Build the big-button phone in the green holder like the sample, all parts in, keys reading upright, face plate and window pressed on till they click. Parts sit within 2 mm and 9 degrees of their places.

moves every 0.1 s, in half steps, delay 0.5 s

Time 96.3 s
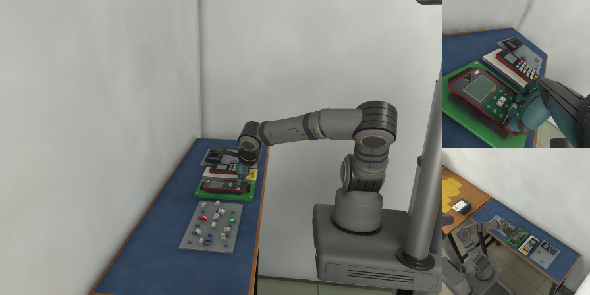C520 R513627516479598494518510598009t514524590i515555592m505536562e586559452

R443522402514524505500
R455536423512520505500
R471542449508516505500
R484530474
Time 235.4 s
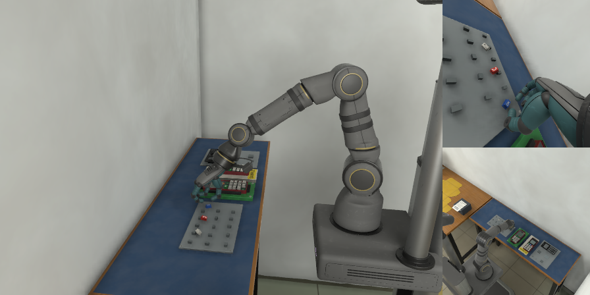C520 R490628491501600500405501468010t514523591i515556592m505536562e582544499

hold
hold
hold
hold
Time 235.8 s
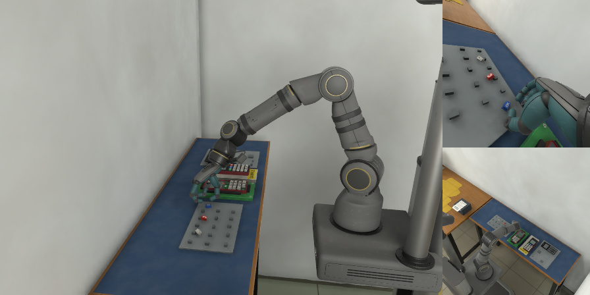C520 R489629491509596475405500467010t514523591i515556592m505536562e577546505

hold
hold
R503504494
R505508488500498500500
R505510486
R505508488500496500500
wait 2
R500500500
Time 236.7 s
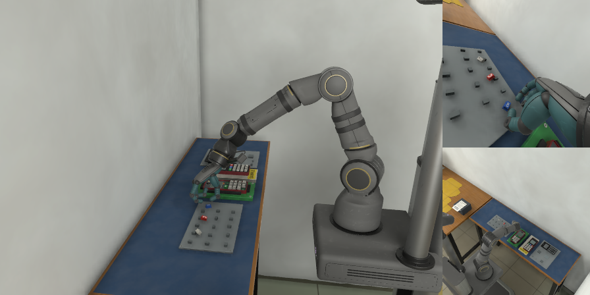C520 R490629491509596474405500467010t514523591i515556592m505536562e577546505

hold
hold
Rt500505500i500495500
hold
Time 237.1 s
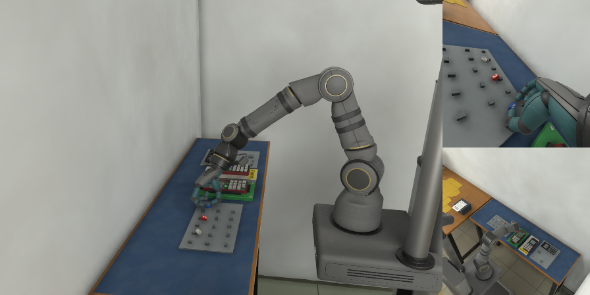C520 R491631489509596474406500466010t514523591i515556592m505536562e577546505

Ri500495500
Ri501495500
Ri501495500
Rt500497499i500499499
Rt500499499i500499499m500500498
hold
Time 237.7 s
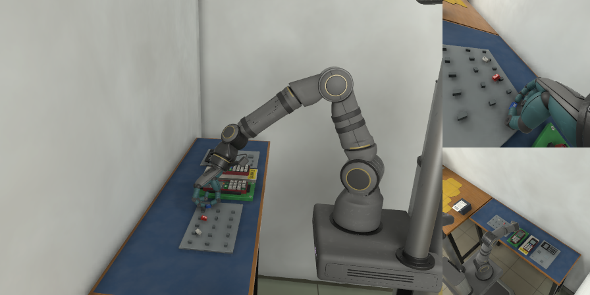C520 R491631489509596474406500465005t514527591i515552592m505536562e577546505

Rt501502499i501497499m500500497
Rm500500497
hold
hold
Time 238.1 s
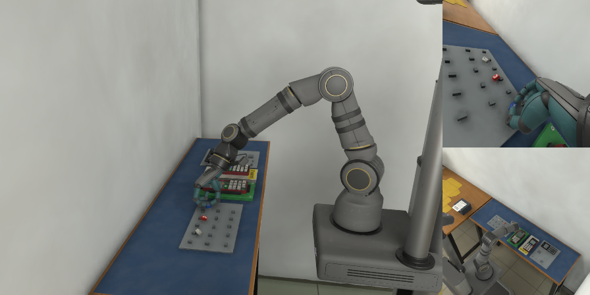C520 R491631489509596474406500466004t514527591i515550592m505536562e577546505

R502488504501506494500m500500499
R503478510503514488500
R505470515507528475500
R504470519508542463500
R507472527505560448500
R509474535502574442500
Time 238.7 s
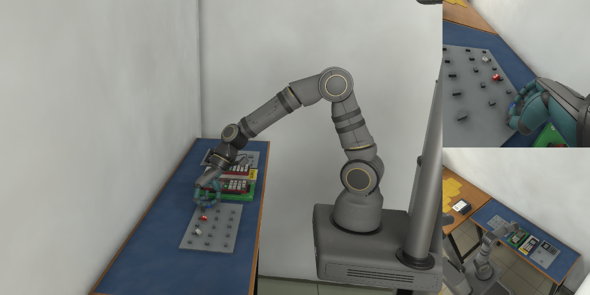C520 R491631489509596474406500466004t515526590i516549591m505536558e577546505

R514478546496588441500
R519482552489596447500
R525488557486604460500
R530492559488610477500
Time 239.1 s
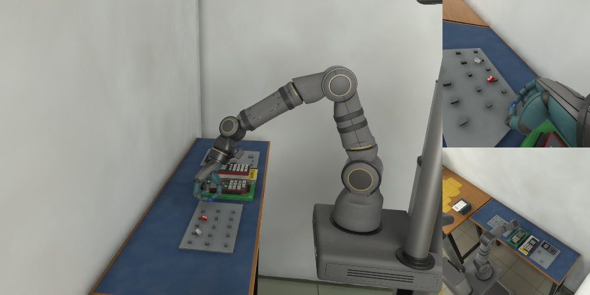C520 R492626491520595475403515482004t515526590i516549591m505537557e578545502

R534496558499614494500
R537498556512618505500
R535498552529616513500
R534498546541612512500
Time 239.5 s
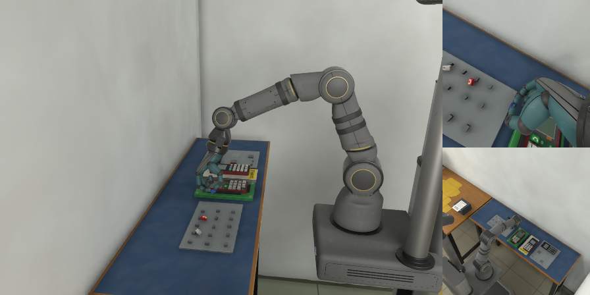C520 R495622498533585458416546527004t515526590i516549591m505537557e576546501

R528500537551602509500
R521502530552592505500
R514508523546574501500
R507512515536554500500
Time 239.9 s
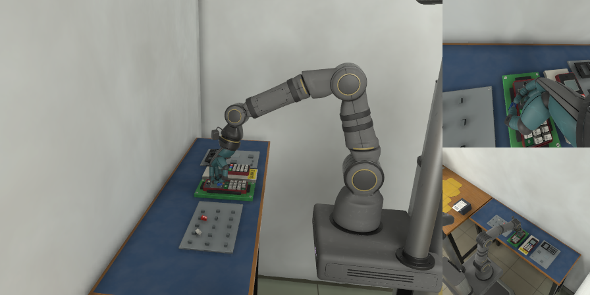C520 R499622506508583444446551567004t515526590i516549591m505537557e583543499

R501512506522532498500
hold
R500502502504504498500
R500500502
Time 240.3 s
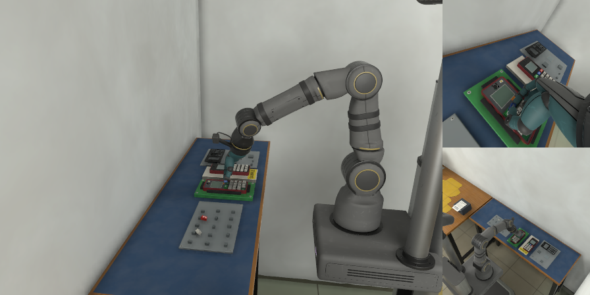C520 R504622514474594477502525597004t515526590i516549591m505537557e591542496

hold
hold
hold
hold
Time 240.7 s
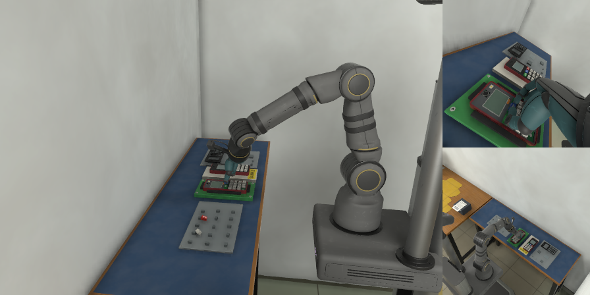C520 R504624516472596494521512597004t515526590i516549591m505537557e585543495

hold
R502506500499498506500
R506512501499496510500
R506514501
R504512502
R498508504
R495504506
R495502506
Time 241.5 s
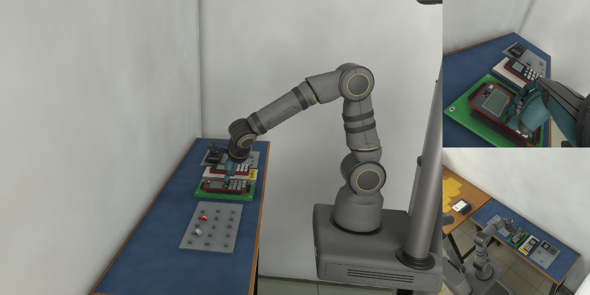C520 R504624516472596494520512597004t515526590i516549591m505537557e585543495

hold
hold
Rt500503499
hold
